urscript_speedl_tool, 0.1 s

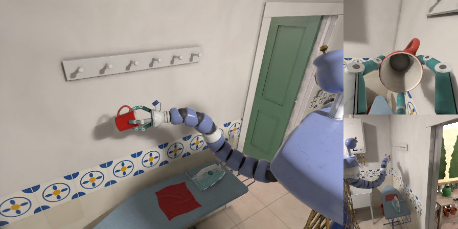R -188 472 812, -99 2 -14, -12 32 94, 72, tips 0 -44 146, 38 22 146, -38 22 146. Camera 2049, 0 48 88, 100 0 0

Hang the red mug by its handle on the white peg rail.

speedl(in_tool([0.209, 0.013, 0.073, 0.57, 0.45, -0.30]), a=5)
rq_move(152)
set_thumb([0.000, 0.000, 0.000])
set_index([0.000, 0.000, 0.000])
set_middle([0.000, 0.000, 0.000])
